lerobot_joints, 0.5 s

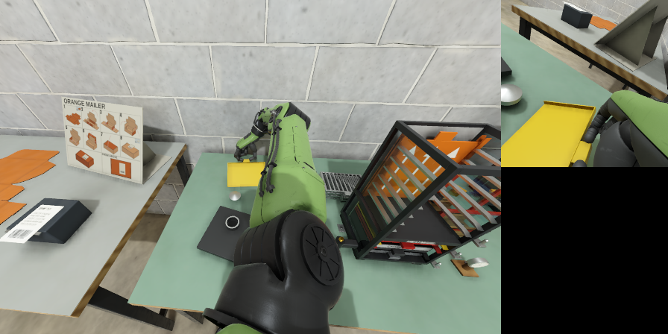R joints -55 99 39 77 83, 321 -645 785, -9 17 -98, 88 48 1, 15, tips 19 24 108, 17 64 110, 7 44 66, -10 38 59. Torso joints 526. Base. Head -69 41. Camera 80 -79 1289, 27 -70 -66, -93 -36 0
{"j1.pos": -55.0, "j2.pos": 99.5, "j3.pos": 38.6, "j4.pos": 77.1, "j5.pos": 82.5, "grip.pos": 15, "thumb_x.pos": 18.8, "thumb_y.pos": 24.1, "thumb_z.pos": 108.2, "index_x.pos": 17.4, "index_y.pos": 63.7, "index_z.pos": 109.5, "middle_x.pos": 6.5, "middle_y.pos": 43.9, "middle_z.pos": 66.1, "ring_x.pos": -9.9, "ring_y.pos": 37.9, "ring_z.pos": 58.6, "t1.pos": 525.6, "forward.pos": 0.0, "left.pos": 0.0, "turn_left.pos": 0.0, "pan.pos": -69.0, "tilt.pos": 41.3}

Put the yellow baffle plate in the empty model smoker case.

{"j1.pos": -53.9, "j2.pos": 102.0, "j3.pos": 31.6, "j4.pos": 94.4, "j5.pos": 92.9, "grip.pos": 0, "thumb_x.pos": 18.1, "thumb_y.pos": 38.9, "thumb_z.pos": 100.0, "index_x.pos": 21.8, "index_y.pos": 43.2, "index_z.pos": 97.3, "middle_x.pos": 6.5, "middle_y.pos": 43.9, "middle_z.pos": 66.0, "ring_x.pos": -10.0, "ring_y.pos": 38.2, "ring_z.pos": 58.4, "t1.pos": 525.6, "forward.pos": 0.0, "left.pos": 0.0, "turn_left.pos": 0.0, "pan.pos": -69.0, "tilt.pos": 41.3}
